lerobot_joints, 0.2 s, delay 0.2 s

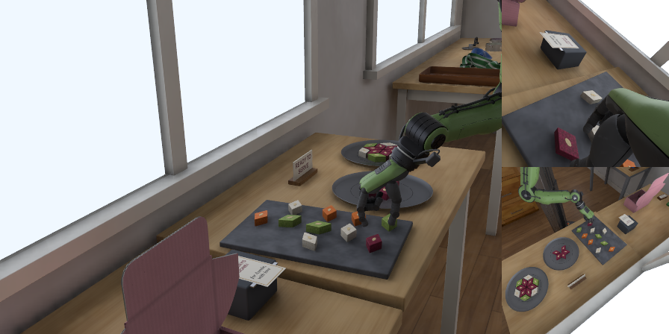R joints -32 24 123 -60 40, 309 -268 75, -2 5 -100, 93 -36 -3, 27, tips 15 18 125, 15 76 126, 7 44 74, -10 40 66. Torso joints 861. Base. Camera 880 728 622, -25 -90 -34, -96 29 -5
{"j1.pos": -31.8, "j2.pos": 23.8, "j3.pos": 123.4, "j4.pos": -59.8, "j5.pos": 40.2, "grip.pos": 28, "thumb_x.pos": 14.9, "thumb_y.pos": 18.4, "thumb_z.pos": 124.8, "index_x.pos": 15.4, "index_y.pos": 76.1, "index_z.pos": 125.8, "middle_x.pos": 6.5, "middle_y.pos": 43.8, "middle_z.pos": 74.1, "ring_x.pos": -9.9, "ring_y.pos": 40.2, "ring_z.pos": 65.9, "t1.pos": 860.7, "forward.pos": 0.0, "left.pos": 0.0, "turn_left.pos": 0.0}

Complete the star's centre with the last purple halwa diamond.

{"j1.pos": -29.9, "j2.pos": 20.6, "j3.pos": 121.5, "j4.pos": -56.9, "j5.pos": 32.2, "grip.pos": 28, "thumb_x.pos": 15.0, "thumb_y.pos": 18.6, "thumb_z.pos": 124.8, "index_x.pos": 15.5, "index_y.pos": 75.7, "index_z.pos": 125.8, "middle_x.pos": 6.5, "middle_y.pos": 44.0, "middle_z.pos": 73.4, "ring_x.pos": -9.9, "ring_y.pos": 40.2, "ring_z.pos": 65.5, "t1.pos": 860.7, "forward.pos": 0.0, "left.pos": 0.0, "turn_left.pos": 0.0}
